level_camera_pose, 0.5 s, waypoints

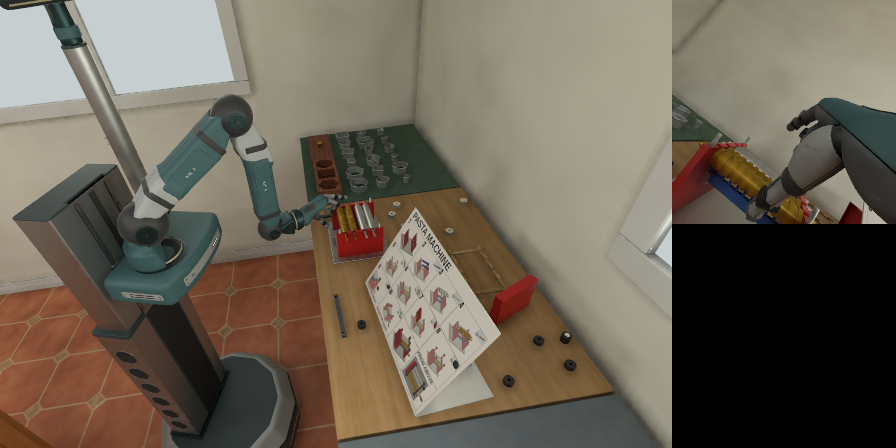R -56 716 973, 63 65 43, 61 -76 24, 71, tips 15 -12 123, 15 106 124, 6 43 74. Base. Camera 865, -5 62 78, 100 8 0
R486679493563565543561424524071t500500500i500500500m500500500 B500500500

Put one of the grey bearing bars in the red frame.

R486679493563565542561424524072 B487500541
